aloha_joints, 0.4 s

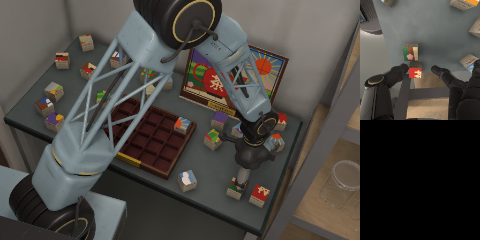R joints 36 32 -10 123 2 20 -31, 445 -405 104, 1 -12 -99, 97 -24 4, 57, tips 0 -41 176, 30 125 156, 0 39 178, -30 124 158. Torso joints 573. Base. Camera -282 -322 1242, 60 12 -79, 27 -96 6
[0.630, 0.553, -0.167, 2.154, 0.026, 0.347, -0.546, 0.37, 0.000, -0.041, 0.176, 0.030, 0.125, 0.156, 0.000, 0.039, 0.178, -0.030, 0.124, 0.158, 0.573, 0.000, 0.000, 0.000]

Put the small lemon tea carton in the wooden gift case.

[0.692, 0.593, -0.175, 2.134, 0.010, 0.308, -0.587, 0.38, 0.000, -0.042, 0.176, 0.030, 0.125, 0.156, 0.000, 0.039, 0.178, -0.030, 0.125, 0.157, 0.573, 0.000, 0.000, 0.000]
